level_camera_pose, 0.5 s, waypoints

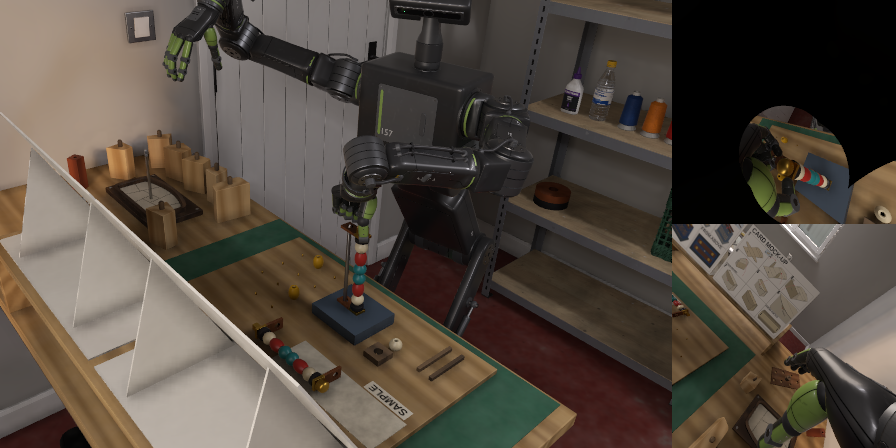R -291 415 1392, 0 100 0, -61 0 -79, 96, tips 15 -12 123, 21 106 124, 4 106 125, -13 107 122, -28 104 102. L 75 596 1004, 0 100 -1, 7 -1 -100, 20, tips 17 -23 106, 17 -71 107, 6 -43 73, -10 -41 64, -22 -40 57. Base. Camera 817, 2 50 87, 100 -5 0
R427604598500600500439500421096t500500500i500500500m500500500r500500500l500500500 L519649501500600499507499400020t500500500i500500500m500500500r500500500l500500500 B500500500

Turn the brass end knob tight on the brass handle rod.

R428604598 L519649501500600499577499436019i500499500r500500503l500500502
